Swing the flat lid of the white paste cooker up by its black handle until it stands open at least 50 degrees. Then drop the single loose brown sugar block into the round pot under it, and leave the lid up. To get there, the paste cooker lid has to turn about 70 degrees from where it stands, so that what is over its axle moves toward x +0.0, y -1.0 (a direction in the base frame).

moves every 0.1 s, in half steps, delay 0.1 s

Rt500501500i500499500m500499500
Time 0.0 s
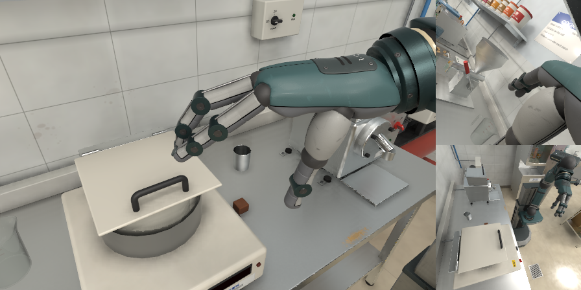C535 R505544295452588498412452505096t515488623i521606624m504606625e620573298

R496504513497506500500t500512501i500488501m500488500
R490510533493512499500t500511501i500487501
R485516552490520496500t500514501i500487501m500488500
R479522569487526496500t500512500i500488500m500488500
R477526581484530496500t500512500i500490500m500488500
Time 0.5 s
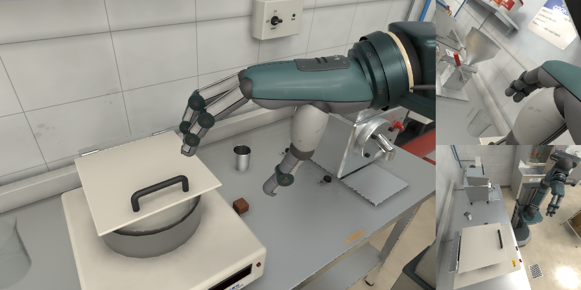C535 R502547303453588498413454517076t515501624i521591626m504593625e619573297

R475528585483532497500t500506500i500497500m500498500
R475530588483532500500t501521498i500488499m500493499
R477532592482532502500t500507500i500495500m500497500
R478536591482532502500t501521497i500485498m500490499
R479542589482532504500t499491500i500505500m500499500
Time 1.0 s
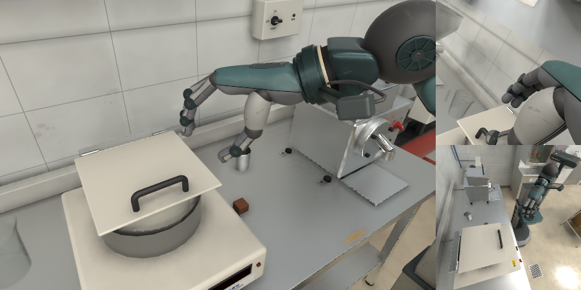C535 R495556327453588495423462552043t516521624i521576625m504581625e613572295

R484548588483530509500m500501500
R488556584483530511500
R491564575482528516500
R492572568483526517500
R492576554485522518500
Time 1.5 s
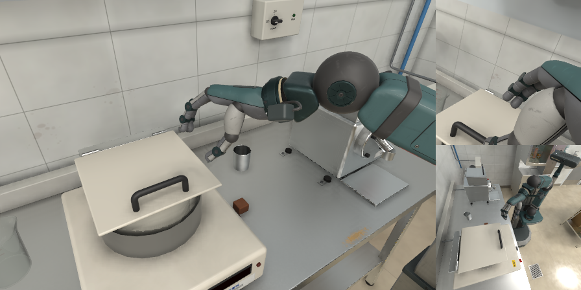C535 R491570346443582494443466574055t514512624i521582625m504582625e612572294

R490576541487516518500
R486564526493510516500
R480548514497504509500
R483532506499500504500
R492514503499500501500
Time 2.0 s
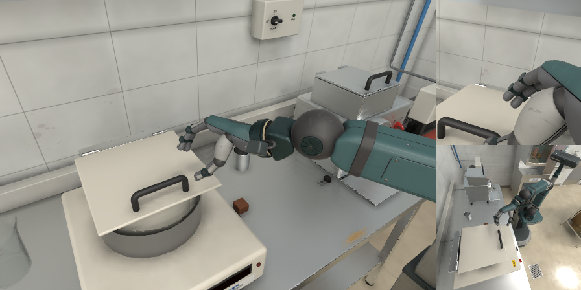C535 R486587353433574494455466582056t515511624i521582625m504582625e613573292

hold
hold
R500500500
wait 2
Re500492500
Re501486499
R500502500e501482499
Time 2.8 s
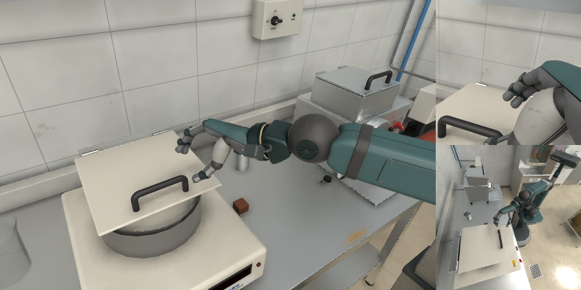C535 R486587353433574494455466583056t515511624i521582625m504582625e613572293

Re501482499
Re501478499
Re501474499
Re501472499
R500502500e500470500
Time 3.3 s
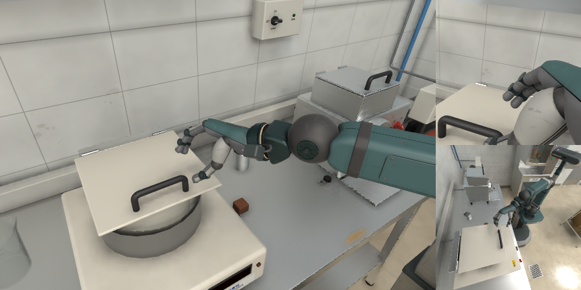C535 R486588353432573494455466583056t515511624i521582625m504582625e613566292

Re500466500
Re500462500
Re499460501
Re499460501
Re496460501
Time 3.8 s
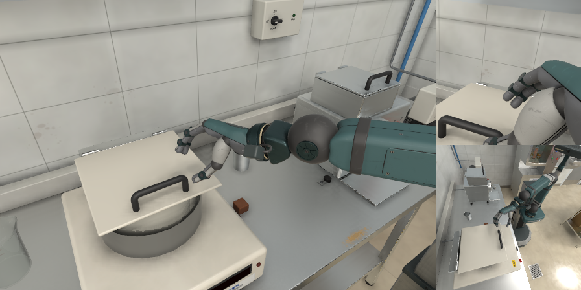C535 R486588353432573494455466583056t515511624i521582625m504582625e613554292

Re496460501
Re494460503
Re494460503
Re493460504
Re493460504
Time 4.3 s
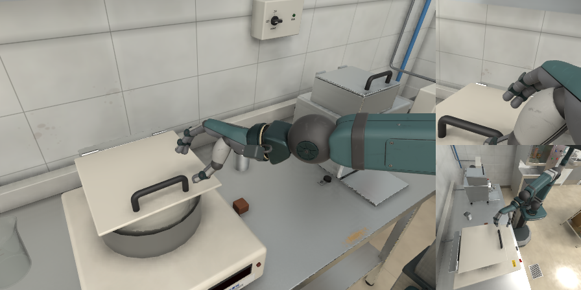C535 R486588353432573494455466583056t515511624i521582625m504582625e612546293

Re492460506
Re490460504
Re489458506
Re487458507
Re487458507
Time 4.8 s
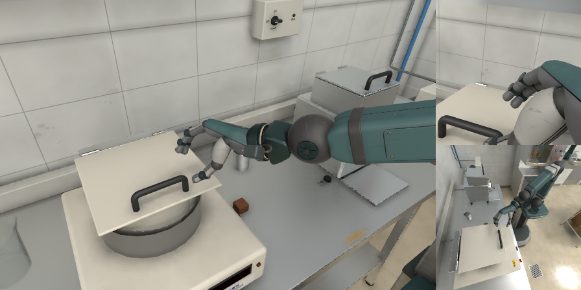C535 R486588353432574494455466583056t515511624i521582625m504582625e609534294

Re486458509
Re483458509
R500500500e483458509
Re483458509
Re482460510
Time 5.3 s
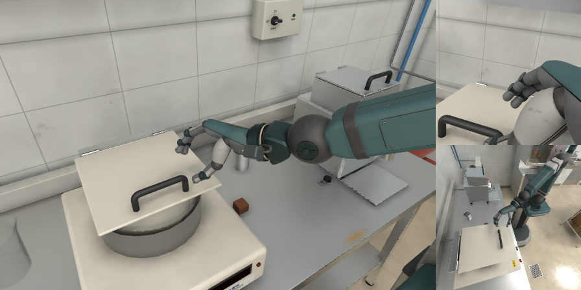C535 R485588353432573494455466583056t515511624i521582625m504582625e605523296

Re483468509
Re487474507
Re489478506
R500498500e492482506
Re493486504
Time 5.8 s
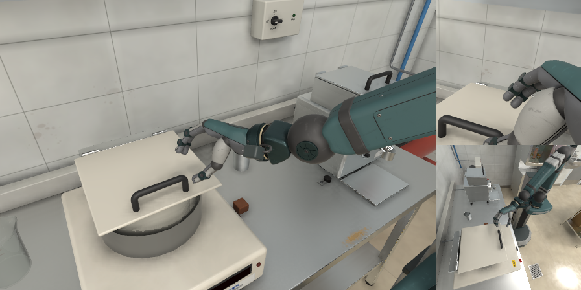C535 R486588353433574494455466583056t515511624i521582625m504582625e601513299

hold
Re496492501
R500498500
hold
hold
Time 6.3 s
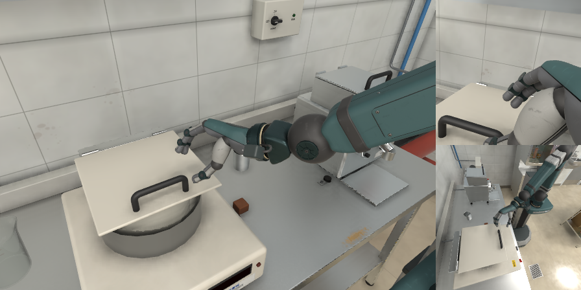C535 R486588353433574494455466583056t515511624i521582625m504582625e600512300

hold
R484512499500498500500t501507500i500495500m500495500
R467526496499496501500
R452540495499494501500i500495500
R446544492500494503500t500504500i500495500m500495500
R452542492500494503500t500503500i500495500m500495500
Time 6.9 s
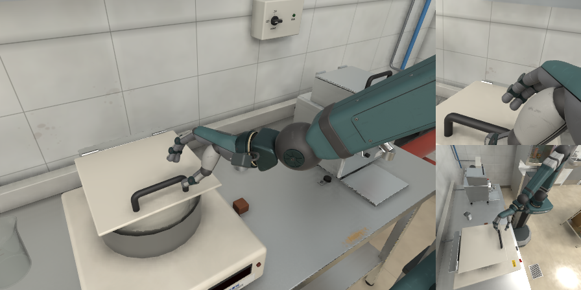C535 R478594352432573491453466581045t515518624i521577625m504577625e589513305

R459538493i500495500
R470530493500496500500t500503500i500495500m500495500
R480520494i500495500m500496500
R490510499t500503500i500495500m500495500
Rt500503500i500495500m500495500
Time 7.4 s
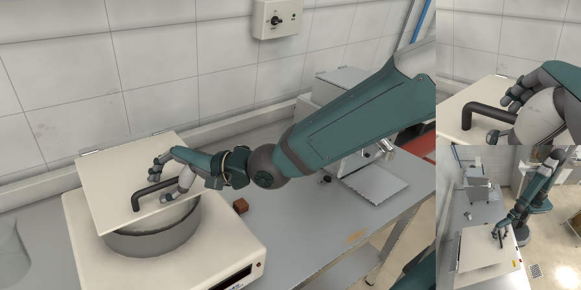C535 R469602351432573489450466580033t515521624i521570625m504570625e579516309

Rt500503500i500495500m500496500
Rt500503500i500495500m500495500
Rt500503500i500495500m500495500
Rt500503500i500495500
Rt499504500i500495500m500495500
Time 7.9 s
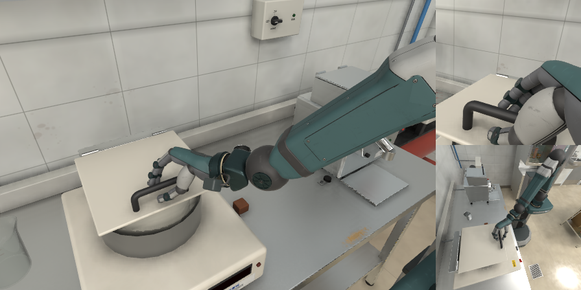C535 R469602351432573489450466580022t516525624i521562625m504563625e579516309

Rt499498500i500495500m500495500
Ri500495500m500495500
Ri500495500m500495500
Ri500498500m500495500
Ri500500499m500495500
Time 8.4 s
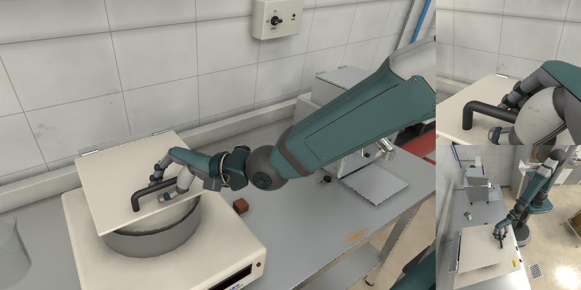C535 R469602351432573489450466580017t515524624i521556626m504556625e579516309

R500492500t501502500i500497499m500499500
R497478503499500499500t501513498i499490497m500498499
R496462507499500496500t503527492i499481492m500494496
R493450510499500496500t504538483i498474486m501489493
R487434518499502496500t506541480i498481488
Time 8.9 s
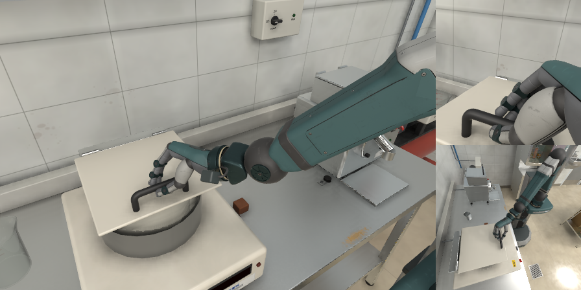C535 R468599351434574488450467580008t515527624i521549624m504552624e581515308

R482426530497502492500t504534483i498488493m500492496
R479422533497502489500i498483492
R476418536500502489500t502498504i501507505m499505505
R471420544500502489500t503499504
R468426553498504487500t503502503
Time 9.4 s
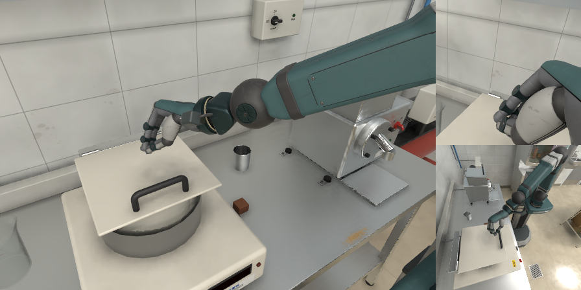C535 R464579358439579488449473582000t512539622i520544623m503546622e585514307

R464432557498504487500t502506501
R461436560500502489500t503516494i499491496m501495497
R461442565500502489500t504526488i498483492m501491495
R458448571500502489500t504525488
R457458570500502489500i498484492
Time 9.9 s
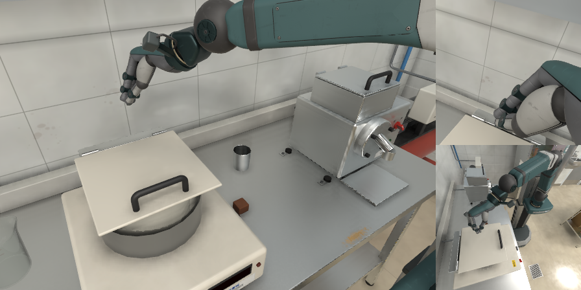C535 R453559376450586489448481583000t514544623i521549625m504549624e571520317

R458466565500502489500t503514493i499490495m500496498
R465474555500502492500t502506497i500495498m500499500
R473480544500502494500t501499499i501500500m499501501
R483486528
R493494513t500500499
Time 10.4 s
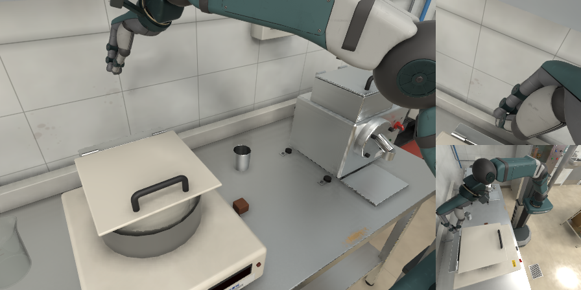C535 R444552391459590488448487584000t514542623i522550625m504549625e555533328

hold
hold
R503500497
R513508487501500501500t501498500i500502500m500503500
R528516474501500504500t500487502i501513502m500513501
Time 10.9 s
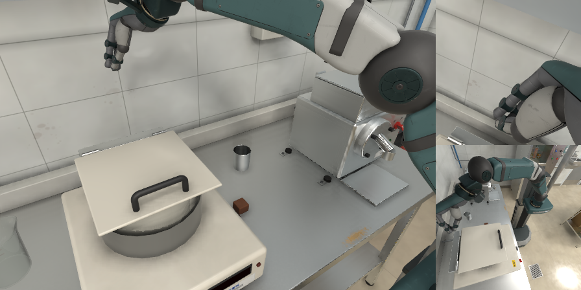C535 R444552391458590489448486584000t514541623i522550625m503549625e555533328

R548524457503500508500t501477502i500525502m500520501
R560534447503500511500t500476501i500523500m501522500
R567544440502500513500i499518499m501517500
R569554436502500513500m501511500
R566562433502500513500t501498500m500506500
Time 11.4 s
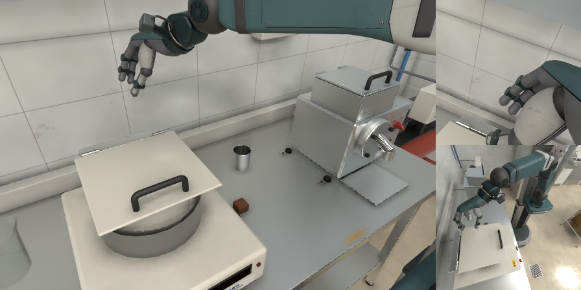C535 R458561378449585492450478584044t514516624i522576626m504575626e579516313

R563568433502498513500i499500499
R558572436502498513500
R552576439500498514500
R542580440500498514500
R531582443500496514500
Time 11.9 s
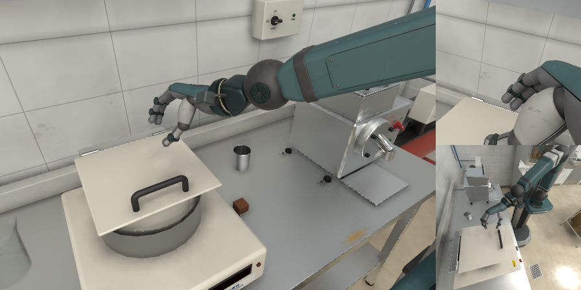C535 R472578363438578493453470583048t515515624i521578625m504579626e591513305

R508578455501494510500
R488572466500494506500
R474560478500494503500
R470544487499496501500
R474532492
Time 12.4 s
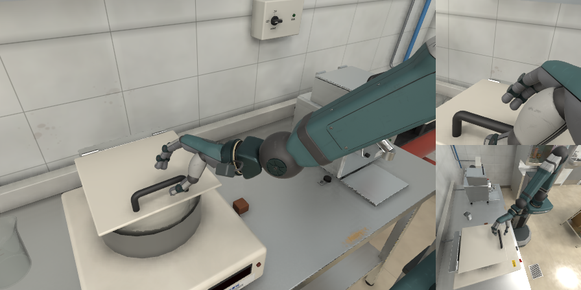C535 R473598352432573490451465580048t515515624i521578625m504579626e583515307

R480522494500498500500
R489510497
hold
R500500500500500500500
hold
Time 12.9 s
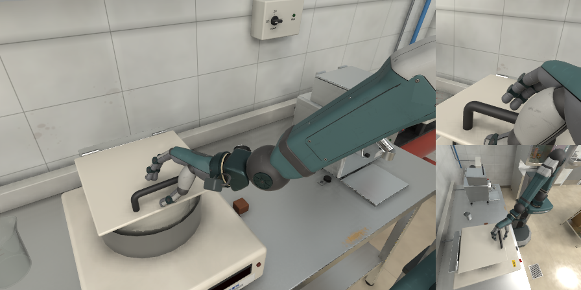C535 R469602351432572489450466580048t515515624i521578625m504579626e579516309

Rt500505500i500496500m500494499
hold
Rt500505500i500496500m500495500
Rt500504500i500496500m500496500
Rt500504500i500496500m500496500
Rt500504500i500496500m500495500
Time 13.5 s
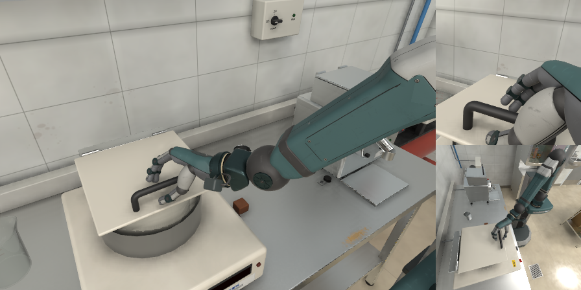C535 R469602351432572489450466580036t515521624i521572625m504572625e579516309

Rt500504500i500496500m500495500
Rt500504500i500496500m500496500
Rt500504500i500496500m500495500
Rt500504500i500496500m500495500
Rt500505500i500496500m500495500
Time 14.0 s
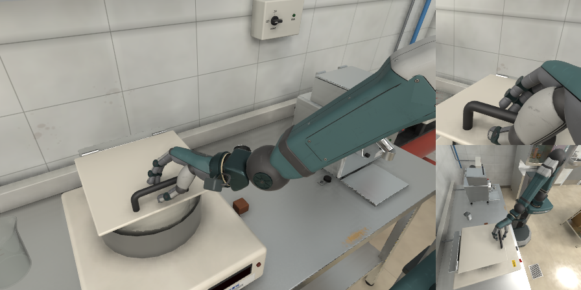C535 R469602351432572489450466580025t515526624i521567625m504566625e579516309

Rt500505500i500496500m500495500
Rt500505500i500496500m500495500
Rt500504500i500496500m500495500
Rt500505500i500496500m500495500
Rt500505500i500496500m500495500
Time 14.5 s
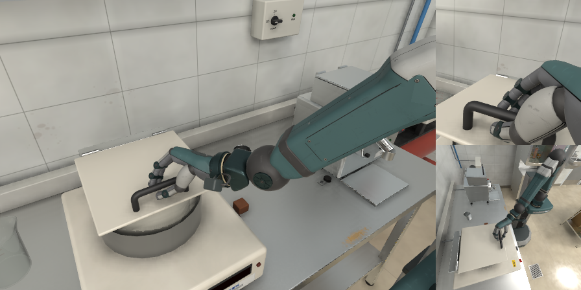C535 R469602351432572489450466580011t516533624i521560625m504557625e579516309

Rt500505500i500496500m500495500
Rt500501500i500499500m500497500
Rt501512495i499493497m500497498
Rt502521491i499487494m500496496
Rt503525489i499484493m501495496
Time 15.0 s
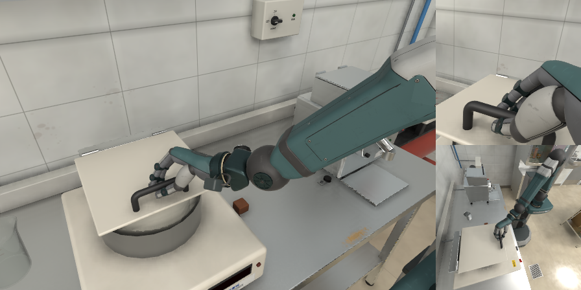C535 R469602351432573489450466580002t515537624i521558625m504551624e579516309

Rt503525489i499484493m501495497
Rt504527487i499481491
Rt504530484i499479490m500496498
Rt504532482i501477488m500495497
Rt504531482i501477488m500494497
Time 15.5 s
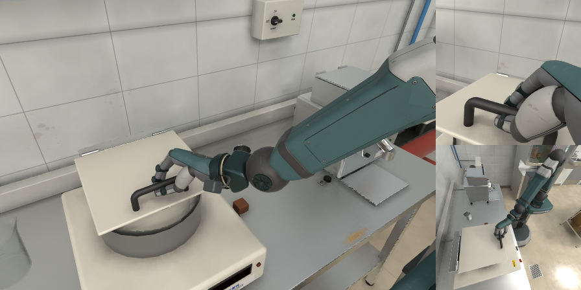C535 R469603351432573489450466580000t516543622i518554623m505547621e579516309

Rm500494497
Rt503529483
R500482500i498476488
R499468501499500499500
R496454504499500496500t503529483i498476487m501497499
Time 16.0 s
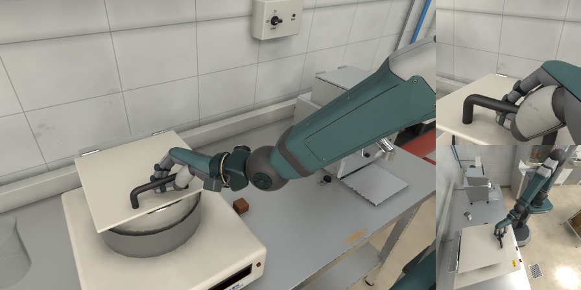C535 R469602351432573489450466580000t516546621i521554624m504543619e579516309

R492442509499500496500
R490428516499500493500
R486418523499502490500
R480414528499502490500t503529484i498475486m499496498
R476412536499502490500
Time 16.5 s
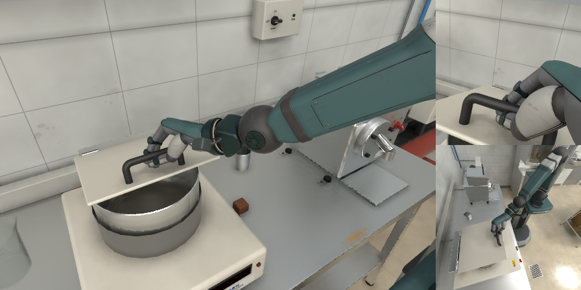C535 R466584356437577488450471581000t516546621i521554624m506543620e586514306

R471414541500502489500
R468416547500502489500i498473485m501496498
R465422553500502489500
R462426555501502487500
R459432561501500487500t505531480
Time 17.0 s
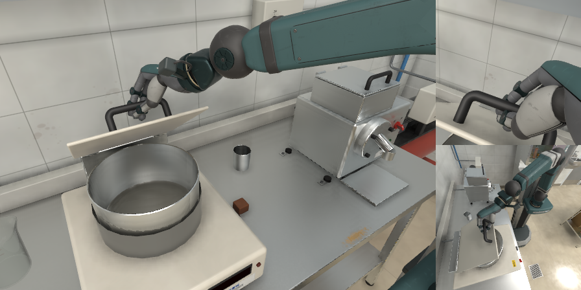C535 R458565370447584488449479583000t516547621i521554624m504542620e578517312

R455438565503500489500
R457446564503502491500
R459454561501502493500
R465464550501500493500t505531481
R472472540i498474487
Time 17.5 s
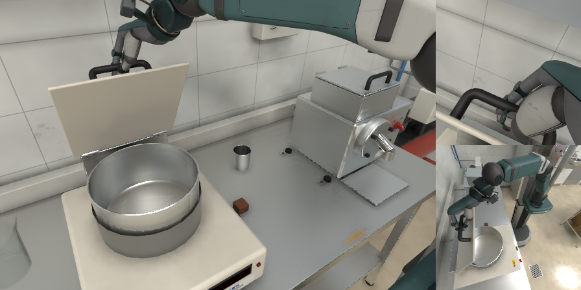C535 R448554386456589488448486584000t515548621i521554624m504543620e563526323

R483478523503500500500
Ri498474486
Rm501495497
Rt505531480
R503492497500500500500
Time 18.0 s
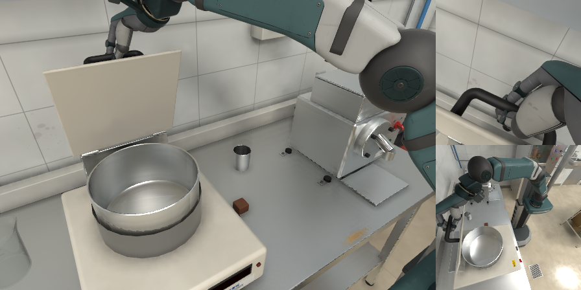C535 R444552392458590488448487585000t515548621i521555625m504543620e556533328

hold
Ri498473486
R501492496
R503492497500500500500
hold
hold
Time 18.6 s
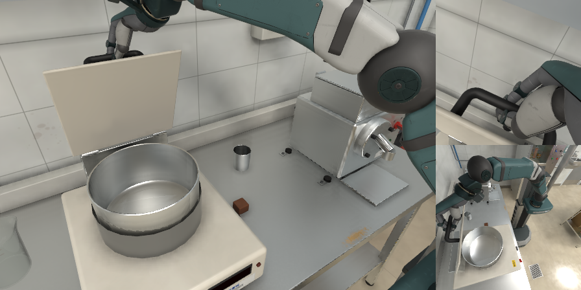C535 R444552391459590487449489585000t515548621i521555625m504543620e555533329

Rt505530480i499474486
Rt505529480
R504492499500500500500
Rt505528480
Ri499475486
Rt504527481i500476487
R503496497t502517488i500485493m501497498
R500492497504498501500t499501497i501500501m500499500
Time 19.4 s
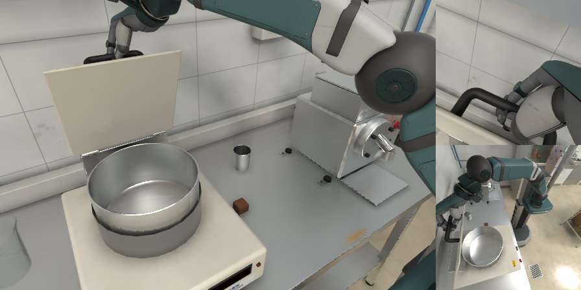C535 R444553391459590487449489585000t515548620i520554624m504542620e555534329

R499490499506496503500t499494499i501506503m499502501
R499490496t498493499i500508502m499505501
Rt498490500i500509500m497512502
Rt498481503i500518500m497525504
Rt499483503i499512499m499523502
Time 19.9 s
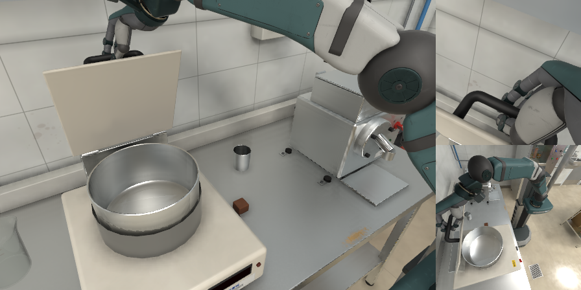C535 R443551391458590489448486584003t514538619i522563626m503550622e555533328

R501504501500500500500t500486504i500505500m502520503
Rt501490503i500498499m502507501
Rt501493503i500497500m502500501
hold
R500500500t501497502i500499500
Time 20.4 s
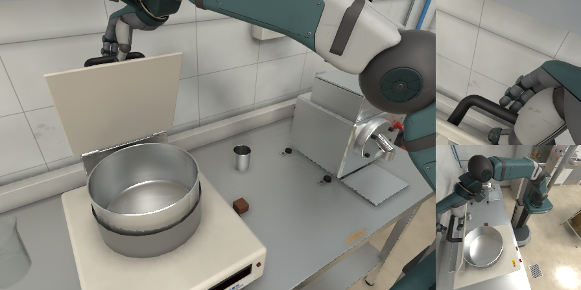C535 R444551391458590489448486584033t515522624i522571626m503571625e555533328

hold
R500500503t501500501
R501496504
R503490506t501503500i500499499
R507478507500502500500t500503499
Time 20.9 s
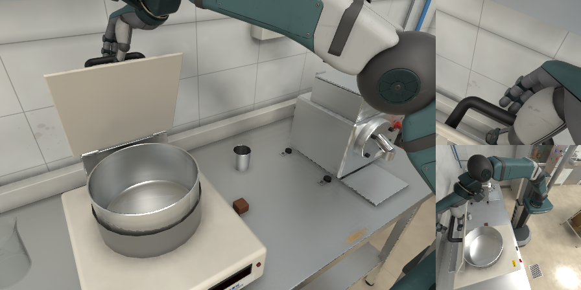C535 R444550392458590489448486584033t515522625i522570626m504569625e555534329

R514462511
R526452517501502499500
R544448524503504497500
R562454533506504494500
R575470546507504490500
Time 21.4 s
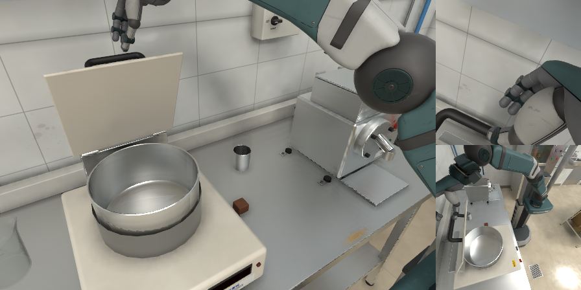C535 R453539398460591492450485585030t516524624i522569625m504569625e557533331

R577492559506504486500
R568520570504502482500
R561544572503500480500
R557564565501500482500
R556576552500500483500
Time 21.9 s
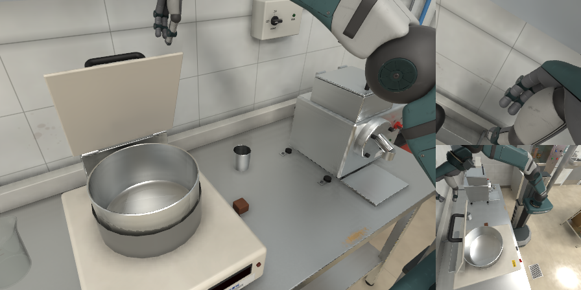C535 R472546415475597496450490586030t515524624i522569625m504569625e562533337

R555586532501498484500
R554592517501496487500
R554594505500498489500
R554596500501498490500
R552598495500498492500
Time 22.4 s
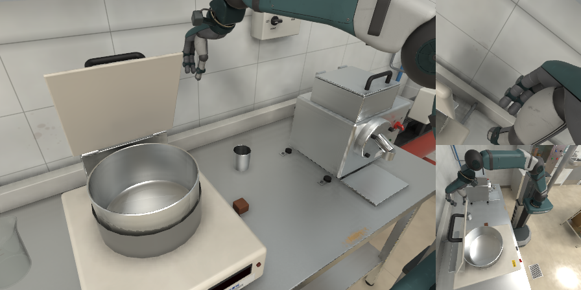C535 R485569419485599496447495585030t515524624i522569625m504569625e569527334

R551598491500498492500
R549596490501498493500
R548596488500498494500
R548598488500500494500
R548598488500500494500
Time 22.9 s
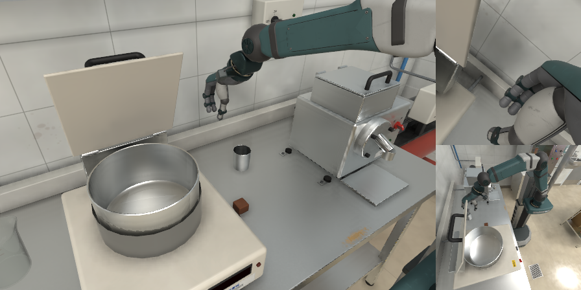C535 R500598416492600497446498584030t515524624i522569625m504569625e577522330

R548598488500500494500
R547598490500500494500
R545600491500500494500
R544600490501500496500
R542598488501500496500
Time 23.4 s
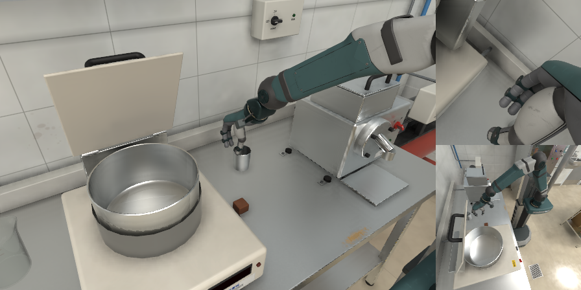C535 R511623413496600497445500584030t515524624i522569625m504569625e577523332

R538596490
R531590491500500497500
R524578493500500497500
R514562494
R508548494
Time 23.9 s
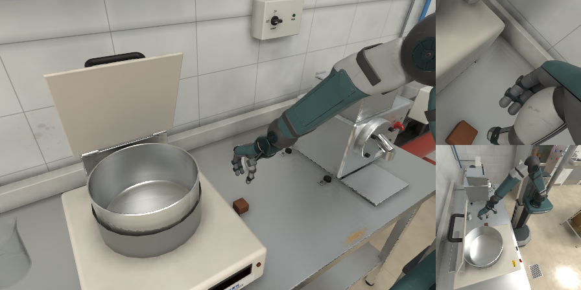C535 R520648410499600498445501584030t515524624i522569625m504569625e573530341

R504524499
R501506501
hold
hold
R497520497t500491500i500509500m500509500
R494542497499502501500t500485500i500515500m500515500
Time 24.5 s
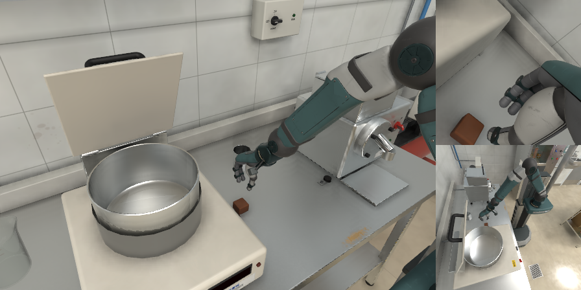C535 R520652410499600498446502584030t515524624i522569625m504569625e572531343

R491560497
R493570496499502501500
R494566494
R499554496
R500542497
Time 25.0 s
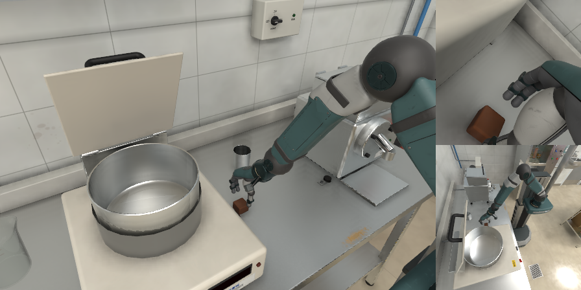C535 R519667409498600496447502584059t515510624i522584625m504584625e566540350

R499530499
R499516499
hold
hold
R500498500500500500500t500507500i499493500m500494500
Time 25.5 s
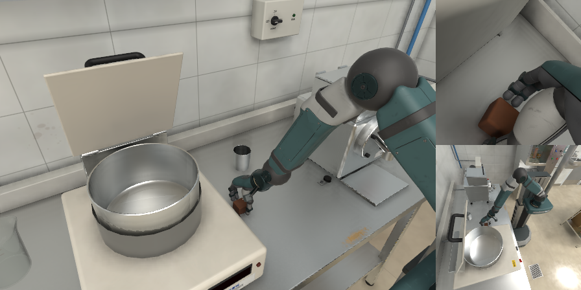C535 R518674409498600496446502584060t515509624i522584625m504584625e563545353

Rt500513500i499487500m500488500
R500500500m500488500
Rt500503500i500497500m500496500
Rt500504499i500498500m500499500
Rt500509498i500495499m500499499
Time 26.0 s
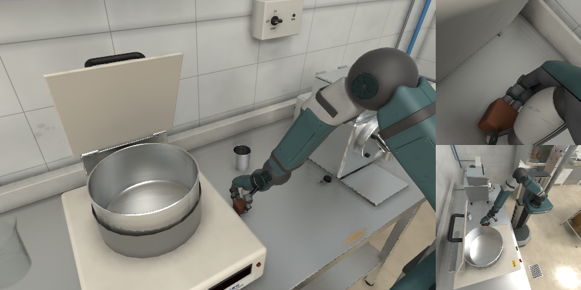C535 R518674409498600496446502584039t515519624i521574625m504574625e564545353

Rt501514497i500491498m500496499
Ri500491498
Rt501512498i500490498m500495499
hold
hold
R500482500
